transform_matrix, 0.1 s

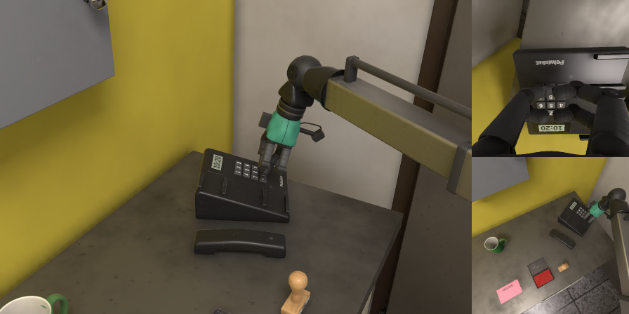R 357 -965 52, 27 -9 -96, 32 95 0, 0, tips 0 1 146, 18 11 108, -18 11 109, -18 -11 108. Camera 706 -26 669, -24 -83 -50, -96 27 2
matrix: -0.908 0.324 0.265 0.357 0.310 0.946 -0.094 -0.965 -0.281 -0.003 -0.960 0.052; gripper: 0.000; thumb: 0.000 0.001 0.146; index: 0.018 0.011 0.108; middle: -0.018 0.011 0.109; ring: -0.018 -0.011 0.108

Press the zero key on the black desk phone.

matrix: -0.909 0.323 0.263 0.358 0.310 0.947 -0.090 -0.965 -0.278 0.000 -0.960 0.051; thumb: 0.001 0.000 0.147; ring: -0.018 -0.012 0.108
